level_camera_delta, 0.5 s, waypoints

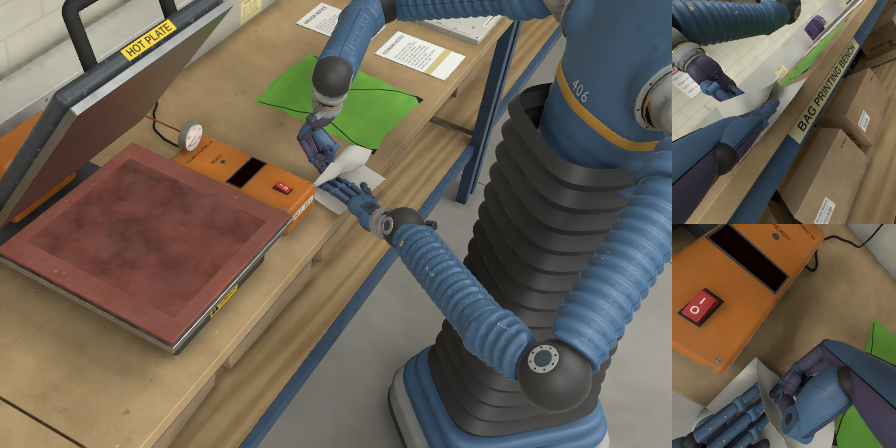R 119 1256 1525, 43 84 -33, -66 54 52, 0, tips 22 47 91, 15 42 142, 6 34 80, -9 32 71. L 187 1356 1449, -19 93 31, 49 36 -79, 32, tips 62 -120 84, 27 -161 111, 4 -174 116, -18 -163 112. Camera 2157, 7 68 73, 99 -11 0

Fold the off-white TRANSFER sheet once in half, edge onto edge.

R494507505500500500500t500500500i500500500m500500500r500500500 L500501500499500499498t500500500i500500500m499503504r500500500
